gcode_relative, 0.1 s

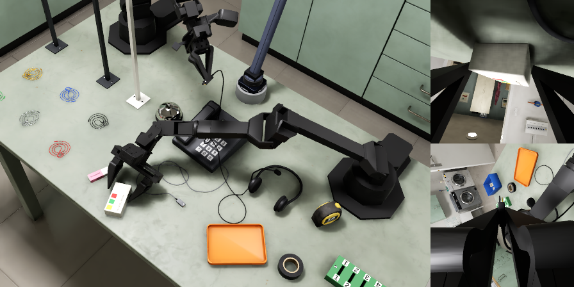R 309 64 340, 35 75 -57, -32 -48 -82, 6. L 554 -15 22, 80 3 -60, -14 98 -13, 66. Camera 939 569 1125, -49 -36 -79, -65 75 6

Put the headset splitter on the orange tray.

T1 G91 G1 X0.0 Y0.0 Z0.0 A0.0 B0.0 C0.0 S1.7
T2 G91 G1 X0.7 Y0.7 Z-0.4 A0.0 B0.0 C0.4 S49.6
